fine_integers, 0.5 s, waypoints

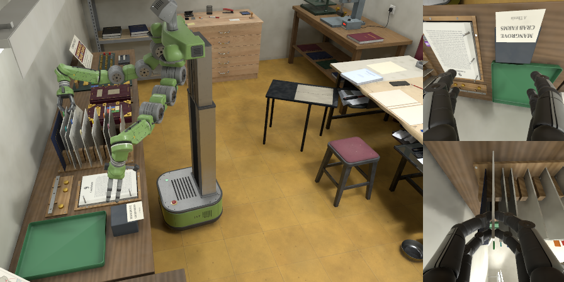R 689 -37 194, 7 71 -70, -100 9 0, 0, tips 18 -7 147, 18 8 147, -18 7 146, -18 -8 146. L 484 700 200, 28 -19 -94, 13 98 -16, 126, tips 18 74 147, 18 -74 147, -18 -74 147, -18 74 147. Base. Camera 402 1860 1208, -24 -77 -58, -95 31 -1
68885,-3665,19414,-16634,18260,6930,0,1837,-702,14655,1842,757,14688,-1842,717,14616,-1842,-776,14604,48447,70029,19974,1488,28329,-2522,12610,1842,7397,14659,1842,-7407,14654,-1842,-7407,14654,-1842,7401,14657,0,0,0

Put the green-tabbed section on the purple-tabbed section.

69030,-2656,21788,-16154,17734,7484,0,1837,2449,12568,1842,-3500,11404,-1842,-3235,11557,-1842,3217,11644,48448,70014,19997,1488,28320,-2520,12610,1842,7401,14657,1842,-7408,14653,-1842,-7408,14653,-1842,7408,14653,-2,-3,-3
